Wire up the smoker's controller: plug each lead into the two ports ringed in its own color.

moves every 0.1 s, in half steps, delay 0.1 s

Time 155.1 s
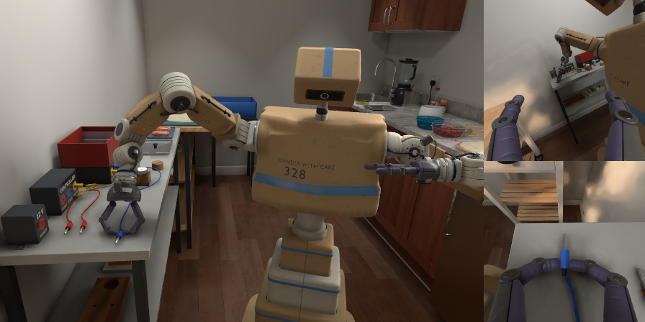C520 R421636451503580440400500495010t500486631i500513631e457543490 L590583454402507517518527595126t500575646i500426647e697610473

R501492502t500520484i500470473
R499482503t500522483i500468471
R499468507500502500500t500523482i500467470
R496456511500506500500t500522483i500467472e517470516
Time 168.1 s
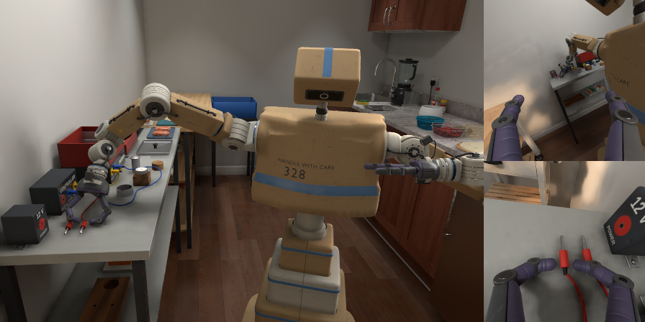C520 R391635462497570429401489493023t500480630i500519630e436553512 L589583454402507517518527595126t500575646i500426647e697610473

hold
hold
hold
R501498502t500504500i500495500
R501500502
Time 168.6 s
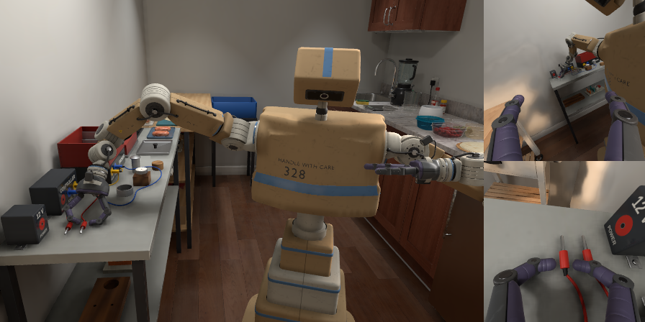C520 R391635462497570429401488493023t500480630i500519630e436553512 L589583454402507517518527595126t500575646i500426647e697610473

Rt500504500i500495500
Rt500503500i500495500
Rt500503500i500495500
Rt500503500i500495500
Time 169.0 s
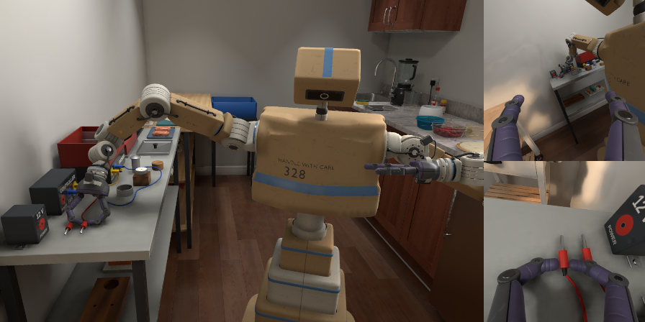C520 R391635462497570429401488493012t500485630i500513631e436554512 L590583454402507517518527595126t500575646i500426647e697610473

R501492502t500502498i500494497
R502484504t500511492i500480486
R502468504500502500500t500519485i500471474
R501456506500506500500t500517488i500476481
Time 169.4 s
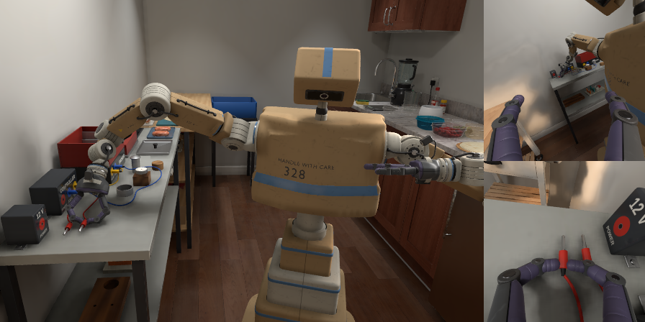C520 R391633462497571429401489493008t500486629i500511630e436553512 L589583454402507517518527595126t500575646i500426647e697610473

R501452511500512500500t500515490i500478485
R498454514499518498500t500512493i500482490e525458501
R497464517499526498500e530458497
R495474518501532497500i500482489
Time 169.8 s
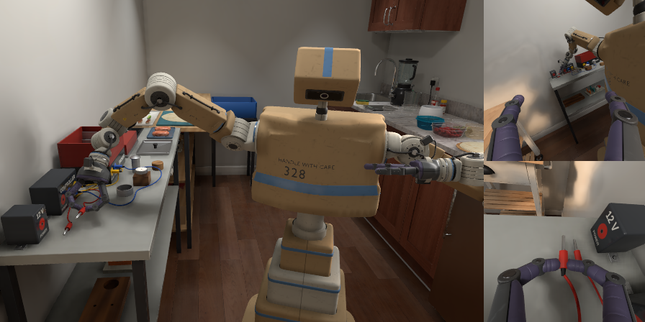C520 R390624464489570430401489504008t500486630i500511630e440545512 L589583454402507517518527595126t500575646i500426647e697610473

R495478518501536497500
R495480518499536498500
R496482520499536498500
R494486521501536497500
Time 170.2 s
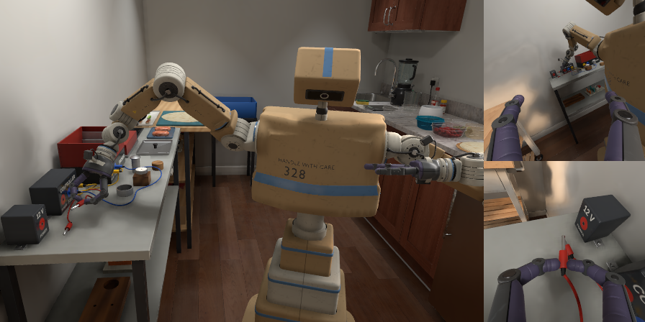C520 R388620468473571435405491531008t500486630i500511631e448537509 L590583454402507517518527595126t500575646i500426647e697610473

R494490521501536497500
R495494518499534498500e531484481
R495496518499536498500
R495498518499536498500
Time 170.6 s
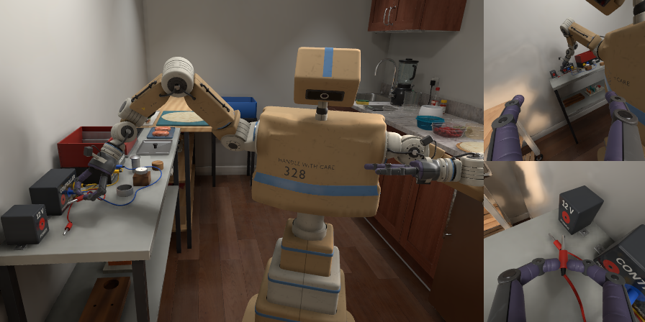C520 R386619472457571444417493555008t500486630i500511631e455533504 L590583454402507517518527595126t500575646i500426647e697610473

R495498518499536498500
R495498518499536498500
R493498519499536498500
R493496519497536499500
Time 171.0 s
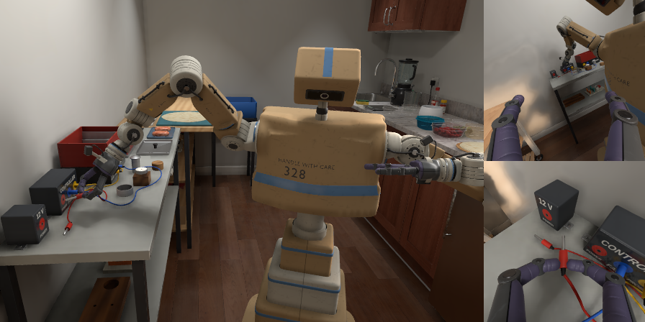C520 R385619477445571457435495576008t500486630i500511631e462532498 L590583454402507517518527595126t500575646i500426647e697610473

R493498519497536499500e529504473
R493498519497536499500e528506471
R493498519499536498500t500512492
R493498517499536498500
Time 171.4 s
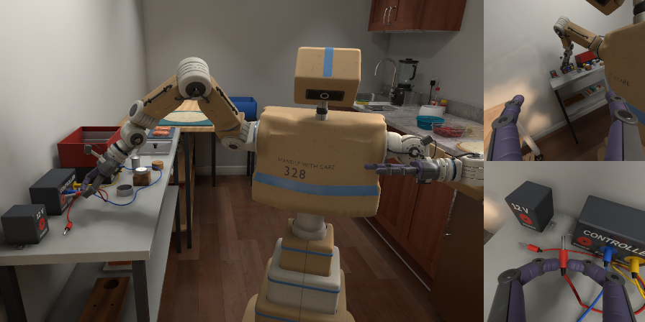C520 R383619481436571472458498591008t500486630i500511631e468532491 L590583454402507517518527595126t500575646i500426647e697610473

R493500517497534499500
R493502517497532499500
R491512513497528499500
R491522509497520499500
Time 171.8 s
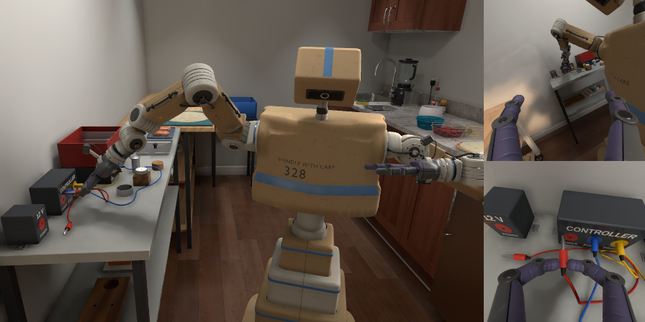C520 R381620484431572488482500598008t500486630i500511631e473536485 L590583454402507517518527595126t500575646i500426647e697610473

R495526507500510500500
R495526504500506500500
R497518504
R499508503
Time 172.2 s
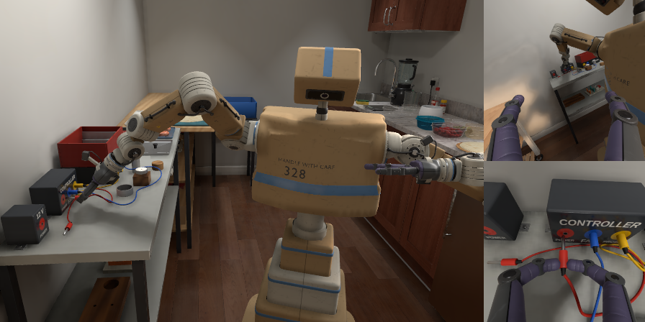C520 R379626485431572493490500599008t500486630i500511631e472541481 L590583454402507517518527595126t500575646i500426647e697610473

Re496500502
hold
hold
hold
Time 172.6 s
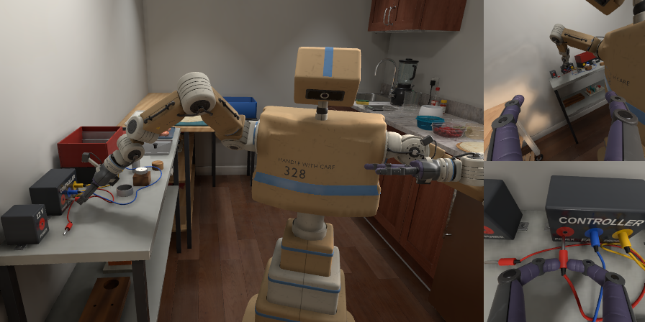C520 R379626485431572493490500599008t500486630i500511631e471541481 L590583454402507517518527595126t500575646i500426647e697610473

R495498504
R491500504
R489500505
R490498503
R491498500
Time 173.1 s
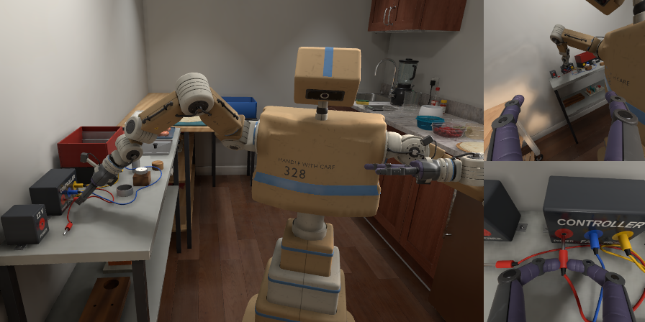C520 R378627486431572493490500599008t500486630i500511631e470542481 L590583454402507517518527595126t500575646i500426647e697610473

R491498500
R489498501
R491498500
R494498501
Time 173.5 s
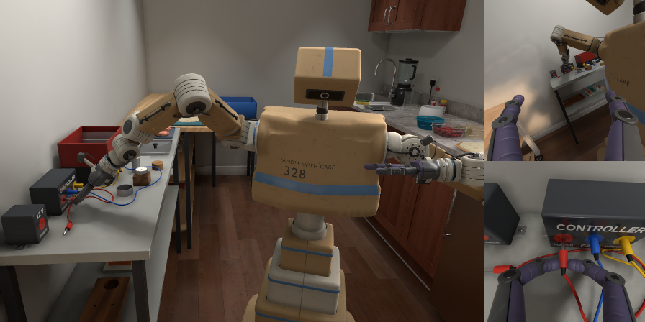C520 R376627486431572493490500599008t500486630i500511631e468543482 L590583454402507517518527595126t500575646i500426647e697610473

R495496503
R495496503t500513491i500481487
R494498501t500516489i500477484
R494498501t500518487i500474480
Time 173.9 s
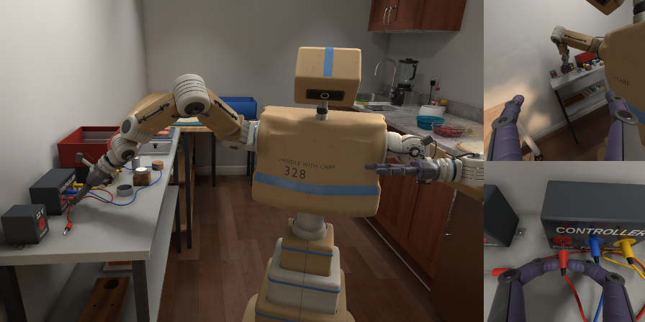C520 R375627486431572493490500599008t500486630i500511630e467543482 L590583454402507517518527595126t500575646i500426647e697610473

R494498501t500520485i500471477
R491498500t500522482i500469473
R491498500t500524480i500467469
R490498503
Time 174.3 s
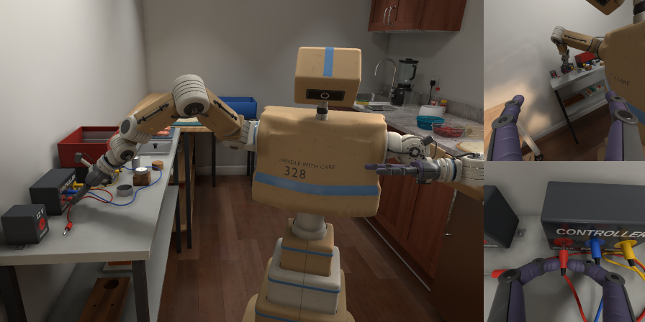C520 R374627485431572493490500599008t500486630i500511630e467543482 L590583454402507517518527595126t500575646i500426647e697610473

R490498503
hold
hold
hold
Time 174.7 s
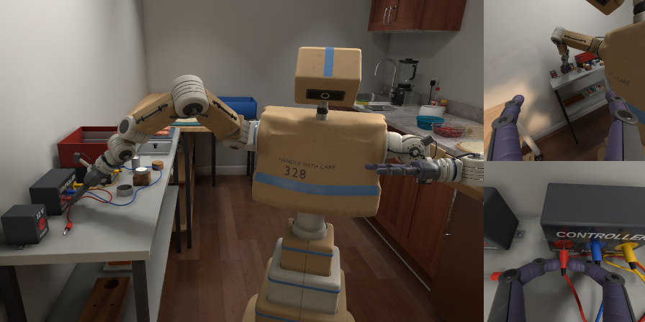C520 R373627485431572493490500599008t500487630i500511630e466544482 L590583454402507517518527595126t500575646i500426647e697610473

R496498502t500513491i500480487
R501498502t500500501i500499500
R507498501t500498500i500502500
R514498502t500496500i500504500
R519500502t500495499i500505500
R516498501i500503500
